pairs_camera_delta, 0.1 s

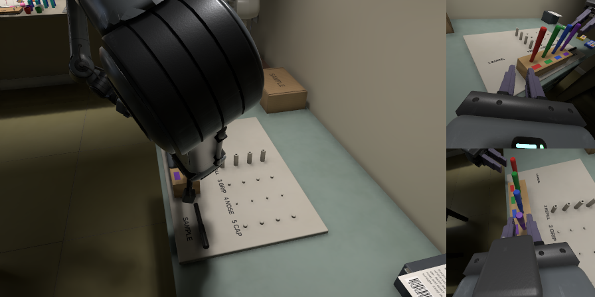R -94 11 798, -20 -1 98, 97 -15 20, 25. L -208 -100 1017, 86 50 -10, -40 55 -73, 25. Base. Camera 1409, 0 -80 -60

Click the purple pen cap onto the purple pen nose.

R: position x=+4 y=+0 z=-16 rotation rx=-0.1 ry=+0.0 rz=+0.0 | L: position x=+0 y=+0 z=+0 | base forward=+0 left=+0 turn_left=+0.0
